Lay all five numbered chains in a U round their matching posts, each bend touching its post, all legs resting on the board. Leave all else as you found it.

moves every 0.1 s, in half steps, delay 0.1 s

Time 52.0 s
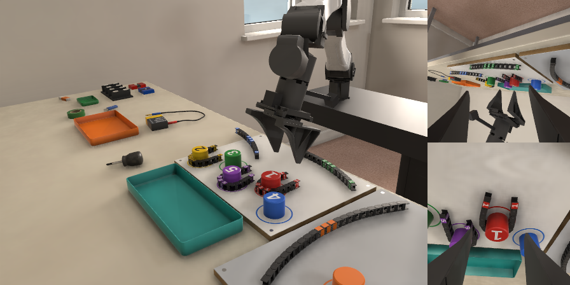C523 R531576422471592475556495417066 L605568418424558529488531406075

R485468514499490509460
R454474531505478521460
R437478569519454528466
R431482606533430533500
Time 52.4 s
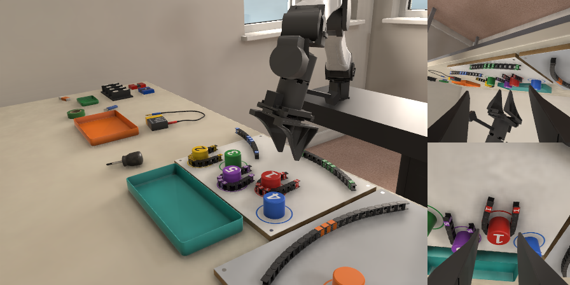C523 R531577425471593478559499419028 L605568418424558529488531406075

R420486642547408538500
R418488667558390536500
R418492677565378533500
R419496672568374528500
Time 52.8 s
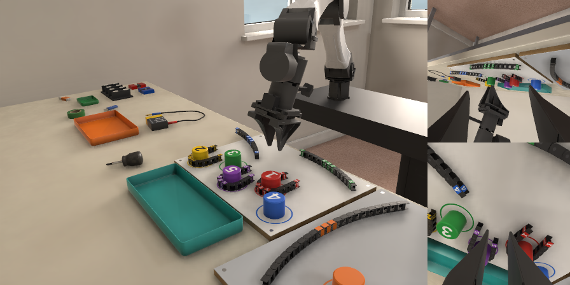C523 R524580447470595489583521449026 L605568418424558529488531406075

R423500659563382522500
R431498637557394516500
R451498602543418508500
R469498569531442505500
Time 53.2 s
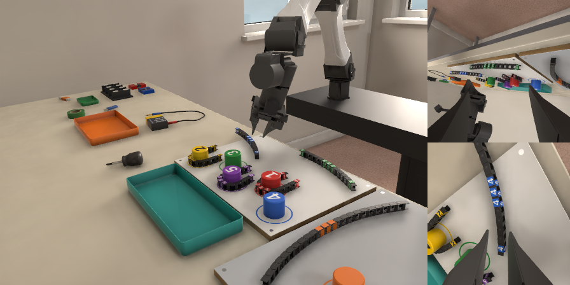C523 R518584473470595504595530503026 L605568418424558529488531406075

R480492535518462505500
R485488514
hold
hold
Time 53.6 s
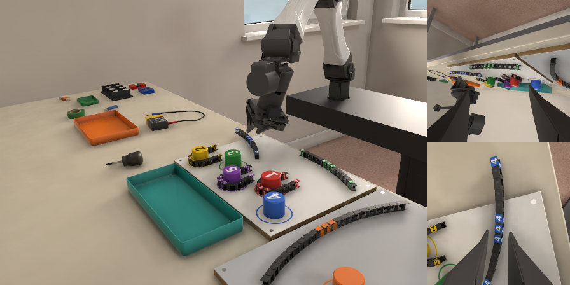C523 R517586480471595509593526524026 L605568418424558529488531406075

R494508501498496503500
R504532505500498497500
R503544500495498497500
R497548491492496497500
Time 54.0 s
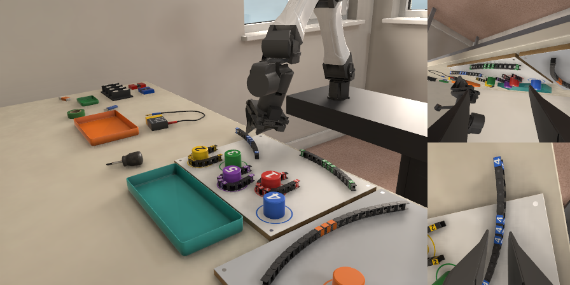C523 R517587480471595509593526526026 L605568418424558529488531406075

R491550489
R490550493493498495500
R494548501497498493500
R501544508500500493500
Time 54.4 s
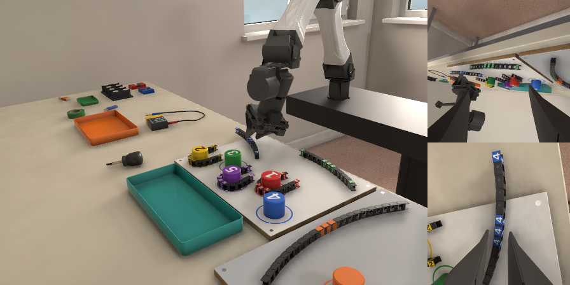C523 R516591479470595507593527526026 L605568418424558529488531406075

hold
hold
hold
hold
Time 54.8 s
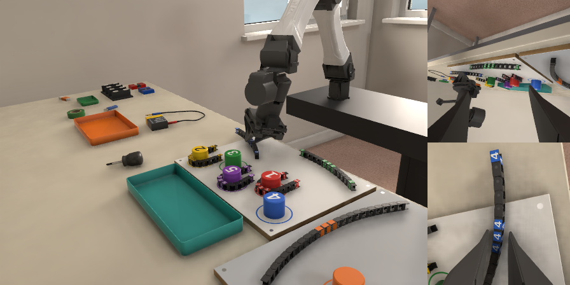C523 R516593480471595507593526525026 L605568418424558529488531406075

R505526503499498494483
hold
hold
hold
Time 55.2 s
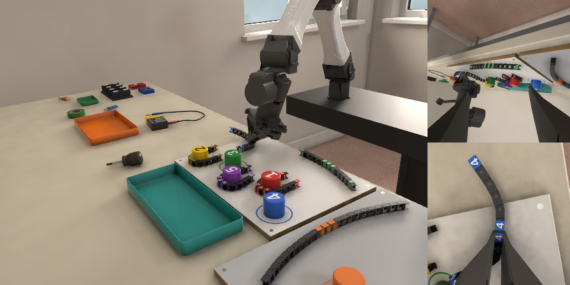C523 R515593480471595507593526525010 L605568418424558529488531406075

hold
R505524503501498496497
R505524503501498496506
hold
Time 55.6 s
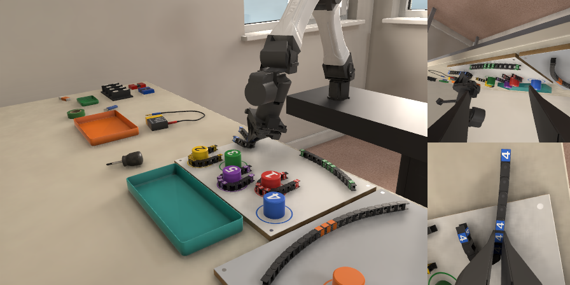C523 R515593480471595507593526525010 L605568418424558529488531406075

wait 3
R502486497496502499500
R504454491492506501500
R516442494495512497500
R531436497496522492500
R541440487492542487500
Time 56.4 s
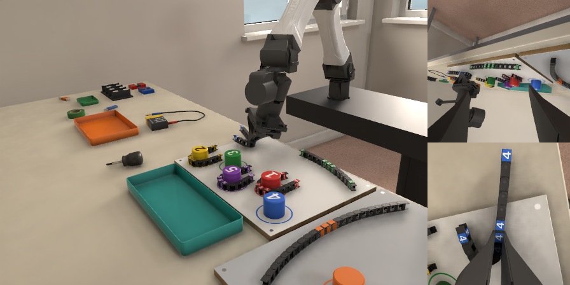C523 R517591480472596508594525523010 L605568418424558529488531406075

R552450471484564481500
R556454444468588483500
R558460421456608486500
R556472410448622491500
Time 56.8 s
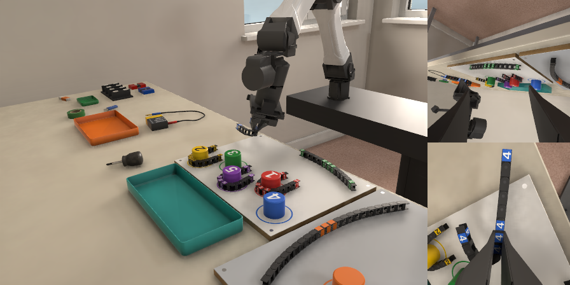C523 R519582474476597503597524490010 L605568418424558529488531406075

R554484409450632494500
R554498416457640495500
R552508419469646493500
R547510418476650486500
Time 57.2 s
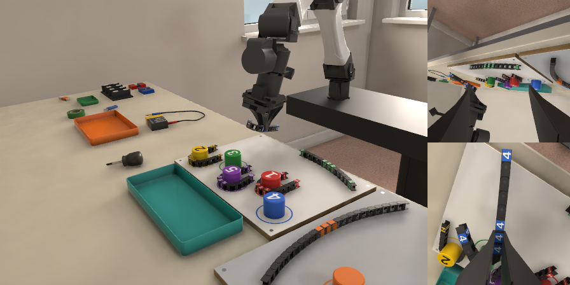C523 R524578463475597494579517441010 L605568418424558529488531406075

R542508419483654476500
R534504424490658466500
R528498429489662456500
R526490431485660445500
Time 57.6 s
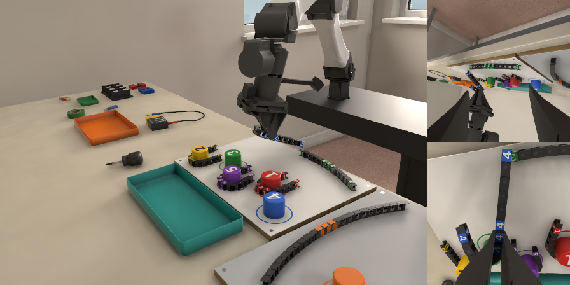C523 R526578448480598496518500402010 L605568418424558529488531406075

R528480429475656438500
R522462423465648439500
R516448411454636444500
R517452399455616456500
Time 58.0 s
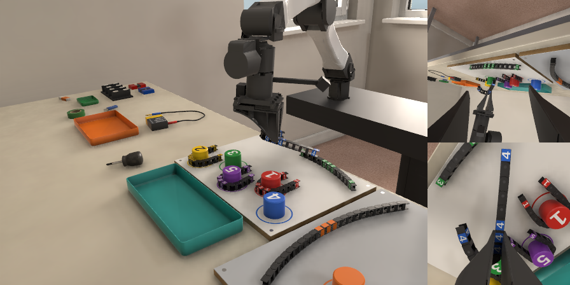C523 R527575440497599490461490409010 L605568418424558529488531406075

R517460395457596470500
R503474395463574486500
R490482395467554502500
R486484395472536509500
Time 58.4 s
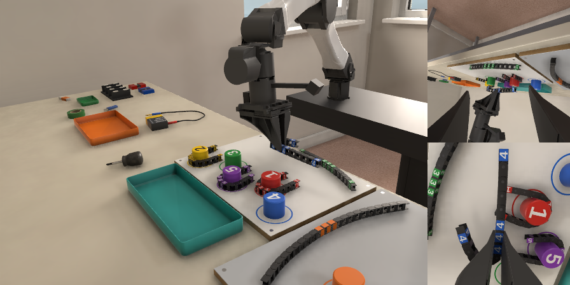C523 R530576428503597477423488438010 L605568418424558529488531406075

R485486402475522514500
R484490411481514516500
R479492415483510520500
R474500416485508521500
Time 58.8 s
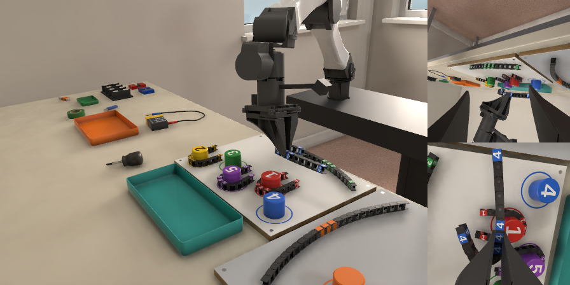C523 R530573416497595468419478445010 L605568418424558529488531406075

R472508425487506522500
R468512427488504521500
R464512429488504524500
R462508429487502525500
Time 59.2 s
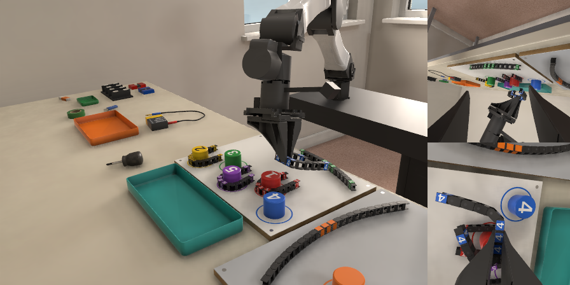C523 R528573408489592463421470447010 L605568418424558529488531406075

R461508434487500525500
R459506437487498525500
R454508441489498526500
R442508447488500528500
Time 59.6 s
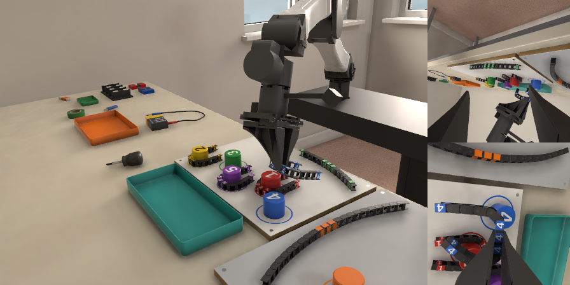C523 R523572400481589458424460449010 L605568418424558529488531406075

R432510455489502526500
R429508462489504526500
R429508465490504525500
R442510472492504521500
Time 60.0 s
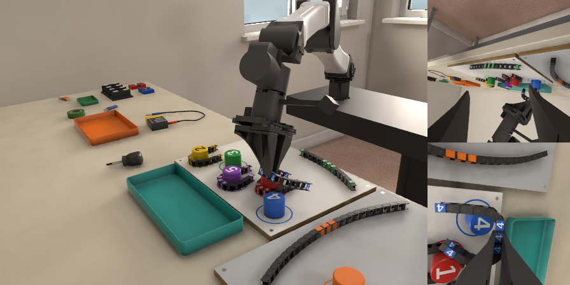C523 R517572395473584454428450452010 L605568418424558529488531406075

R450510477495502518500
hold
R470512491498502510500
hold
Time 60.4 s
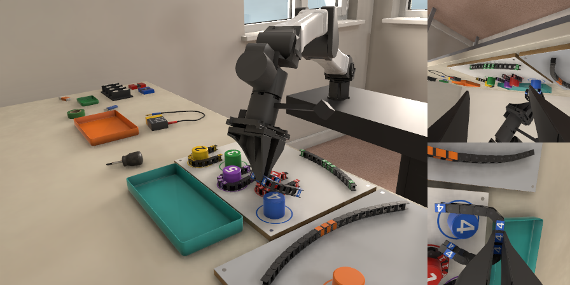C523 R513572393469582452430446453010 L605568418424558529488531406075

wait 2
R480516498
R481518499
R491528503502504497500
R499538504505504489500
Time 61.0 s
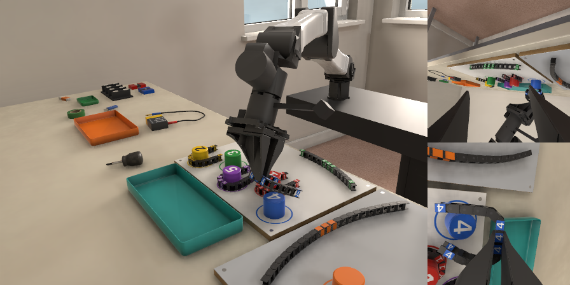C523 R513571392468581451431445453010 L605568418424558529488531406075

R504550505506504485500
R507564507508504481500
R509570511509504480500
R511568512508504481500
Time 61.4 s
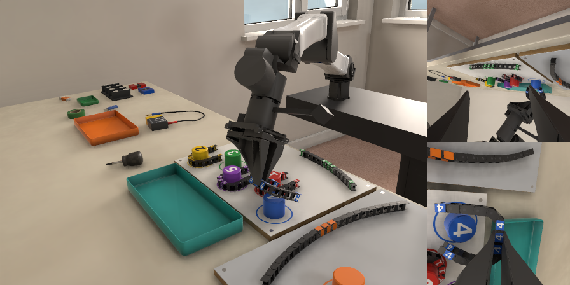C523 R513575392471583452429448453010 L605568418424558529488531406075

R506562509507502483500
R504556508506502485500
R503558507
R501556508
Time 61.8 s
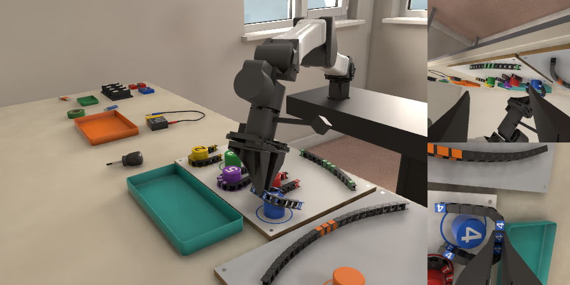C523 R514579392473584453427450453010 L605568418424558529488531406075

R501542508505502489500
hold
hold
hold
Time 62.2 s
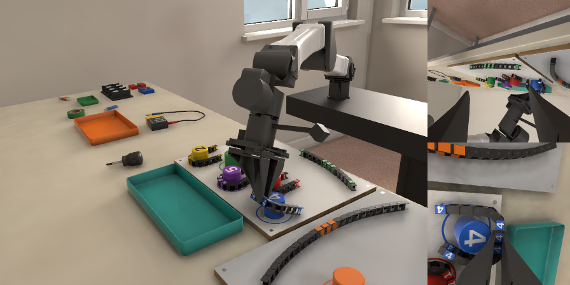C523 R514582392474585454426452453010 L605568418424558529488531406075

R501526508504502491510
R501526508504502491508
hold
hold
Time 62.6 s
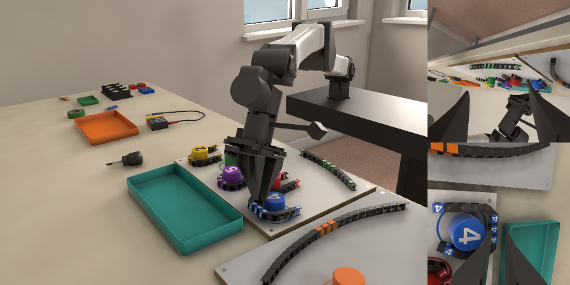C523 R513581392473585454426451454018 L605568418424558529488531406075

R511536508
hold
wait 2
R501454484491498513500
R497396469482496536500
